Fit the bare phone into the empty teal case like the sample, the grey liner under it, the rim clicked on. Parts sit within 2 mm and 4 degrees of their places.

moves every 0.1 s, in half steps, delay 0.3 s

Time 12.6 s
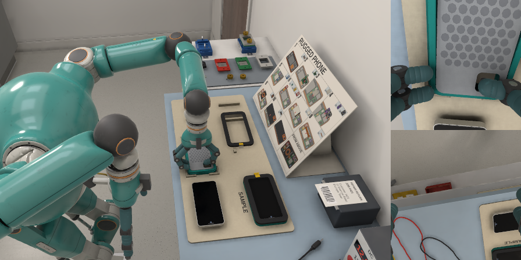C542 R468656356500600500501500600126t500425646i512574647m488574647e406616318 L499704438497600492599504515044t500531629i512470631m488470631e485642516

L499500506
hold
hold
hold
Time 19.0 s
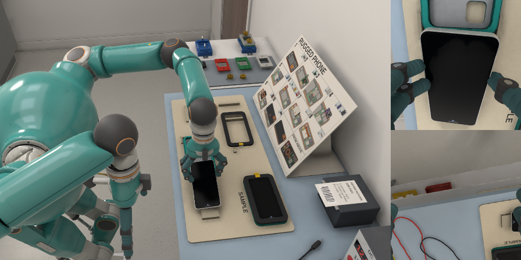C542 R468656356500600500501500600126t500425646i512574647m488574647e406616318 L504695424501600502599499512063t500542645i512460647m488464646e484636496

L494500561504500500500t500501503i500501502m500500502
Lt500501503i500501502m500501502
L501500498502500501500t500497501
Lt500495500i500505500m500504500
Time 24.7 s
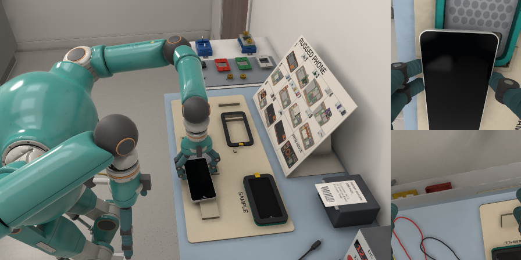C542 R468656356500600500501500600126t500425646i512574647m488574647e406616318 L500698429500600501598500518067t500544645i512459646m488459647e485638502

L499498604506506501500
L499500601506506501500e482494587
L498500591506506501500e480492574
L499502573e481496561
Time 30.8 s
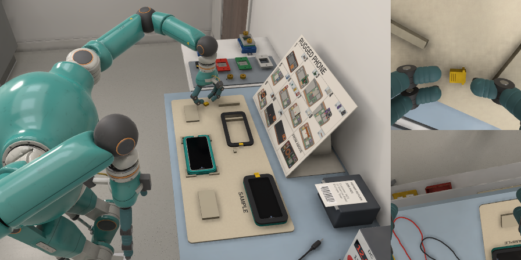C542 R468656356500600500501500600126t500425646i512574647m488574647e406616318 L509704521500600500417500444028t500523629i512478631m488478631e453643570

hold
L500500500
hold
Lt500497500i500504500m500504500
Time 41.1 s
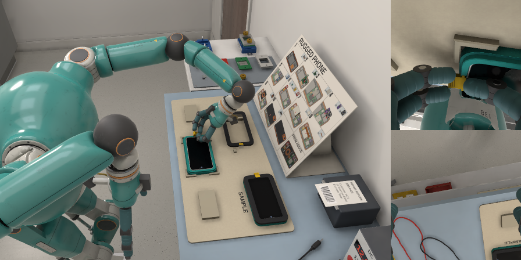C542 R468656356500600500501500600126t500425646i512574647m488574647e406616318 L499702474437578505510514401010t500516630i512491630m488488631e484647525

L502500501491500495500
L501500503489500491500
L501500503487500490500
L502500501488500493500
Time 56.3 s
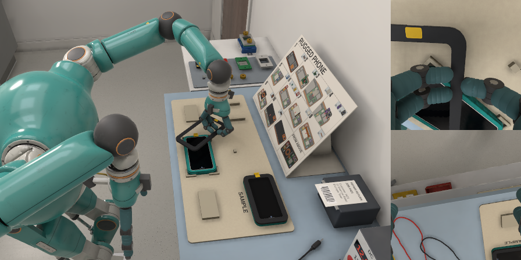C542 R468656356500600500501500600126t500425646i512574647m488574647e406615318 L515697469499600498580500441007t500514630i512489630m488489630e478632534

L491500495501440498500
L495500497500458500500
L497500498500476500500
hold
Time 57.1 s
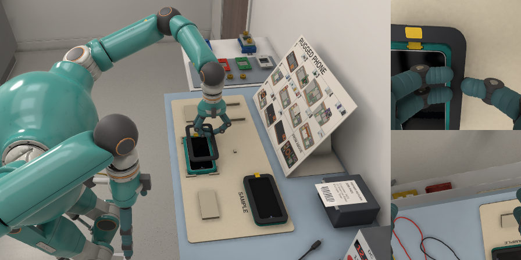C542 R468656356500600500501500600126t500425646i512574647m488574647e406615318 L512697467500600500599500512007t500514630i512489630m488489630e477627533

L492518479
L491522476499498502500
L493520480499498502500
L495518488
L498514496
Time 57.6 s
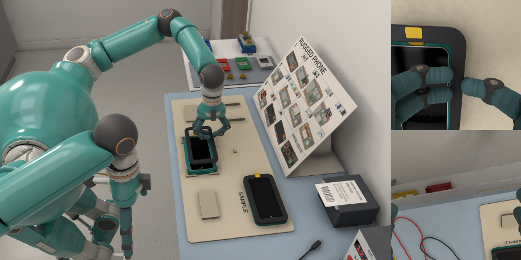C542 R468656356500600500501500600126t500425646i512574647m488574647e406615318 L511699465499600499599501512007t500514630i512489630m488489630e478628532

L498510499
L500510500
hold
hold
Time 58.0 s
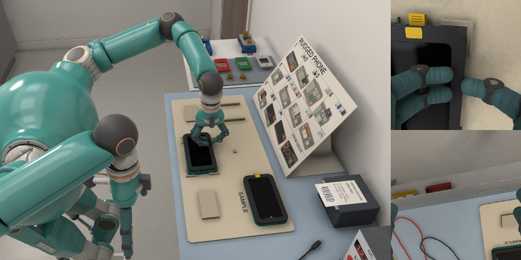C542 R468656356500600500501500600126t500425646i512574647m488574647e406615318 L510703462499600499599501513007t500514630i512489630m488489630e479630530

hold
Lt500499499i500501499m500502499
L500496500t500500499i500501500m500501500
L500486500t500502500i500498500m500498500
L498476499t500503500i500497500m500497500
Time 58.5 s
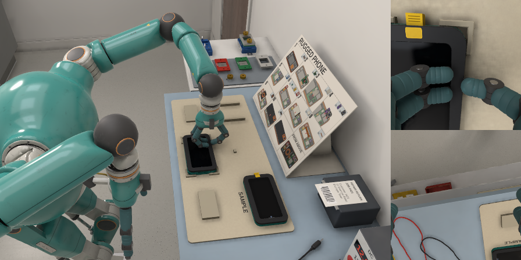C542 R468656356500600500501500600126t500425646i512574647m488574647e406615318 L510704462499600499599501513007t500514630i512489630m488489630e479631530

L492476490t500504500i500495500m500495500
L483482481t500510501i500489500m500489500
L473492470501500498500t500516500i500482500m500482500
L467500465t500517506i500479509m500479509e503488474
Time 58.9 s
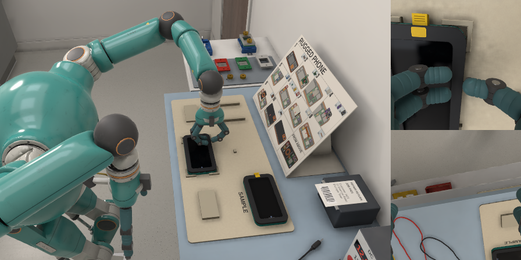C542 R468656356500600500501500600126t500425646i512574647m488574647e406615318 L509701462499600499599501513011t500516629i512487630m488488630e479630530

L471504467t500515509i500485508m500485508e502488476
L476504474i500490507m500490507
L487502486
L496502495500500500500
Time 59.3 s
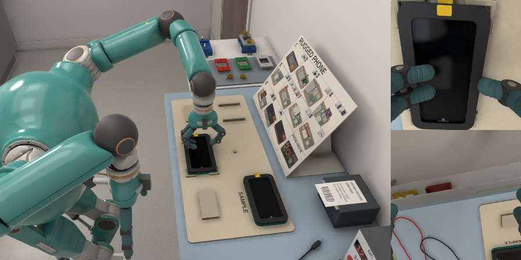C542 R468656356500600500501500600126t500425646i512574647m488574647e406615318 L504699455500600499599500513048t500533633i512468636m488468636e479627526

hold
hold
L500506500
L500512500
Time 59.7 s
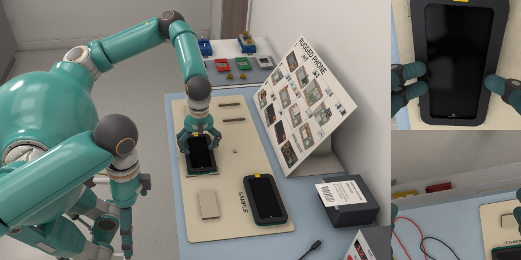C542 R468656356500600500501500600126t500425646i512574647m488574647e406616318 L501700453500600500599500513061t500540639i512461640m488461640e480626524

L500516500
L500520500
L500528500
L500532500t500500501
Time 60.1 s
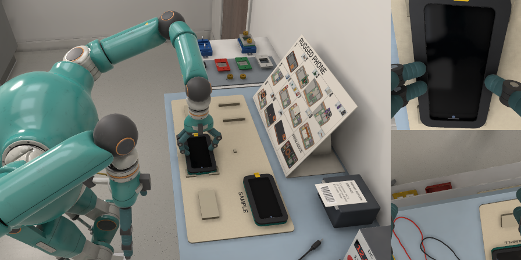C542 R467656356500600500501500600126t500425646i512574647m488574647e406616318 L501701453500600499599500513061t500540639i512461640m488461640e480627524

L500532500502500501500
Li500500502
hold
Lm500499502
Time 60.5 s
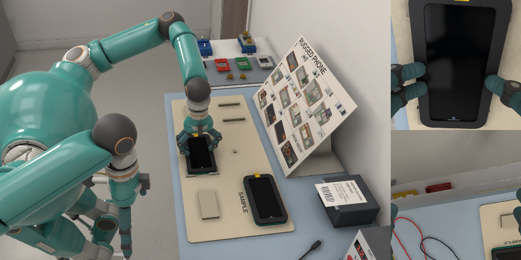C542 R467656357500600500501500600126t500425646i512574647m488574647e406616318 L501701453500600499599500513062t500540638i512461639m488461639e480627524

L501528503t500503505i500496508m500495507
L499510502t500512508i500491509m500490508
L499488502t500519508i500481509m500481509
L494464506t500518505i500478506m500479505
L486440513t500505500i500483501m500489501
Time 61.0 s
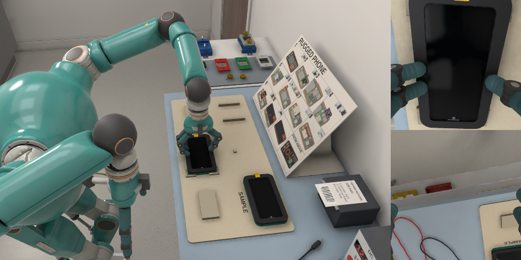C542 R467656356500600500501500600126t500425646i512574647m488574647e406616318 L501701453500600499599500513061t500540639i512461640m488462640e480627523

L473426526t500497499i500499499m500501499
L462430541i500505498m500505498
L460440544i500506498
L463450539m500502499
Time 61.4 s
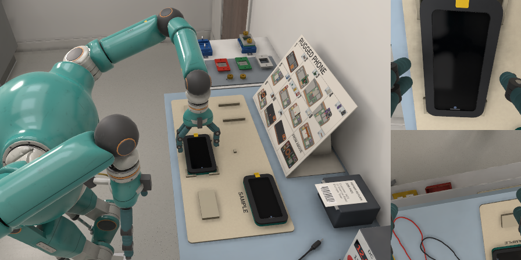C542 R468656356500600500501500600126t500425646i512574647m488574647e406616318 L500693454499600500599501513100t500559647i512441649m488441648e478624525

L472462528e475476527
L483474518
L492488509
hold
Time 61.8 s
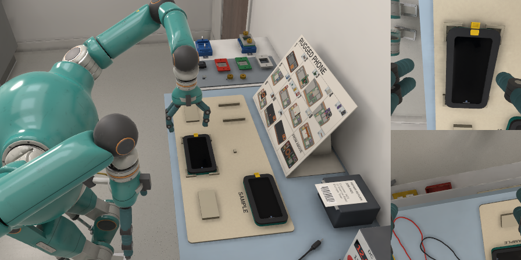C542 R468656356500600500501500600126t500425646i512574647m488574647e406616318 L492680462500600500599500513090t500554646i512447647m488447647e472617535

hold
hold
hold
hold
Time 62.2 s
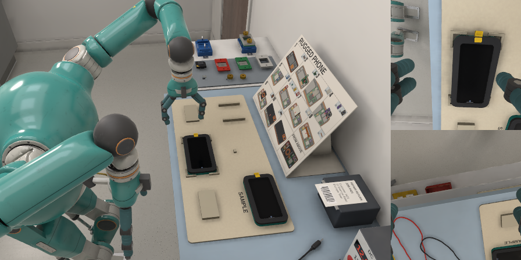C542 R468656356500600500501500600126t500425646i512574647m488574647e406616318 L489676465500600500599500513090t500554646i512447647m488447647e469615538

hold
hold
hold
hold
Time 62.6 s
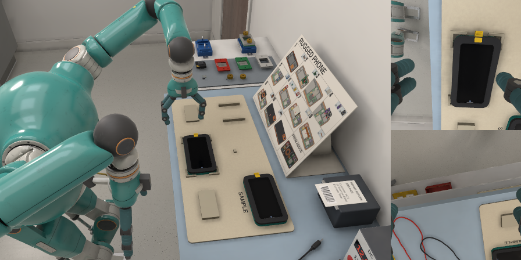C542 R468656356500600500501500600126t500425646i512574647m488574647e406616318 L489676465500600500599500513090t500554646i512447647m488447647e469615537

hold
hold
hold
hold
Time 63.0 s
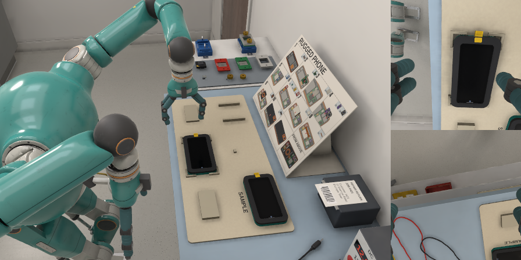C542 R468656356500600500501500600126t500425646i512574647m488574647e406616318 L490676465500600500599500513090t500554646i512447647m488447647e469615537

done
